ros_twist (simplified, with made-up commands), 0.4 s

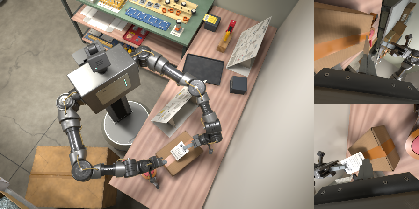R 621 -2 975, 21 64 -74, -26 -69 -68, 0. L 630 157 990, -28 -79 -55, 0 -57 82, 0. Base. Camera 753 -124 2342, -32 22 -92, 60 80 -2

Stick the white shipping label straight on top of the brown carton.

right_twist: {linear: {x: 0.000, y: 0.000, z: 0.000}, angular: {x: 0.00, y: 0.00, z: 0.00}}
right_gripper: {position: 0.000}
left_twist: {linear: {x: -0.002, y: 0.000, z: 0.000}, angular: {x: -0.01, y: 0.00, z: -0.01}}
left_gripper: {position: 0.000}
cmd_vel: {linear: {x: 0.000, y: 0.000}, angular: {z: 0.000}}
